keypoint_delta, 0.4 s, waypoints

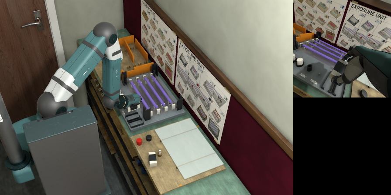R -69 1272 1306, -2 91 41, 90 -16 40, 42, tips 15 8 125, 15 85 125, 7 45 63. Base. Camera 2225, 0 68 73, 100 0 0

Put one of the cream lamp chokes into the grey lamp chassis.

R496558505514496507486501495t502520499i502481498m500500500 B500500500
